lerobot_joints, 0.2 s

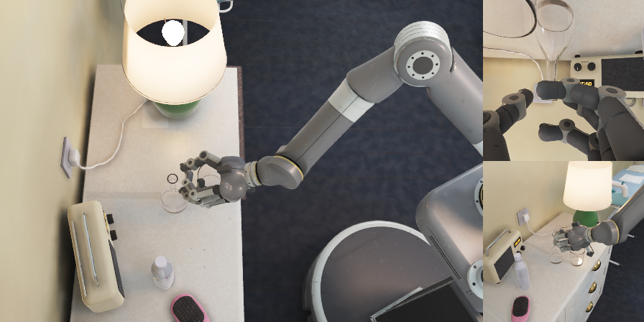R joints -25 57 33 108 10 -42 -110, 485 608 171, 41 76 -50, -88 47 1, 42, tips 0 -57 176, 30 -20 143, 0 8 177, -30 -20 143. Torso joints 861. Camera 33 813 1423, 33 -26 -91, -48 -87 8
{"j1.pos": -24.5, "j2.pos": 57.3, "j3.pos": 32.8, "j4.pos": 107.9, "j5.pos": 9.6, "j6.pos": -41.6, "j7.pos": -110.2, "grip.pos": 28, "thumb_x.pos": 0.0, "thumb_y.pos": -57.0, "thumb_z.pos": 176.0, "index_x.pos": 30.3, "index_y.pos": -20.3, "index_z.pos": 143.3, "middle_x.pos": 0.0, "middle_y.pos": 8.4, "middle_z.pos": 177.2, "ring_x.pos": -30.3, "ring_y.pos": -20.3, "ring_z.pos": 143.3, "t1.pos": 861.0}

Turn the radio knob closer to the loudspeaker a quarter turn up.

{"j1.pos": -25.7, "j2.pos": 59.8, "j3.pos": 32.6, "j4.pos": 104.4, "j5.pos": 9.8, "j6.pos": -40.6, "j7.pos": -111.4, "grip.pos": 28, "thumb_x.pos": 0.0, "thumb_y.pos": -57.6, "thumb_z.pos": 176.0, "index_x.pos": 30.3, "index_y.pos": -20.4, "index_z.pos": 144.0, "middle_x.pos": 0.0, "middle_y.pos": 8.8, "middle_z.pos": 177.0, "ring_x.pos": -30.3, "ring_y.pos": -20.4, "ring_z.pos": 144.0, "t1.pos": 861.2}
